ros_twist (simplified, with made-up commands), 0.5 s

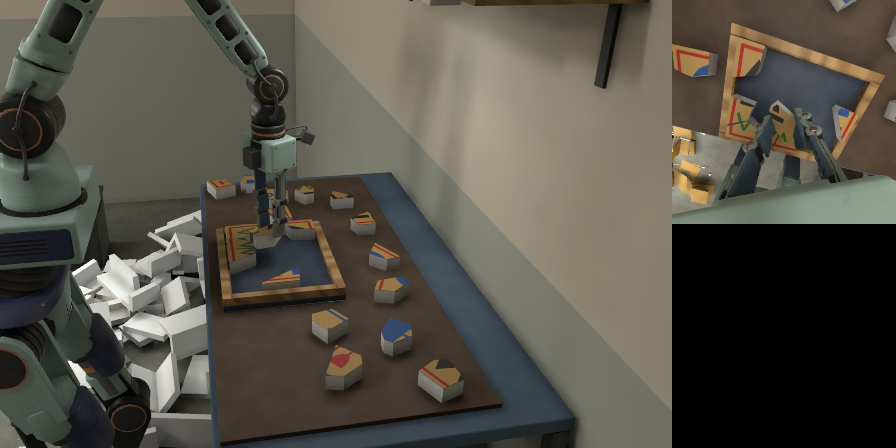R 436 31 106, 0 0 -100, 53 -85 0, 36. Base. Camera 320 -1149 683, 18 88 -44, 98 -20 1

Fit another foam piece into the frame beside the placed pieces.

twist: {linear: {x: -0.001, y: 0.002, z: -0.058}, angular: {x: 0.02, y: -0.02, z: 0.03}}
gripper: {position: 0.033}
cmd_vel: {linear: {x: 0.000, y: 0.000}, angular: {z: 0.000}}
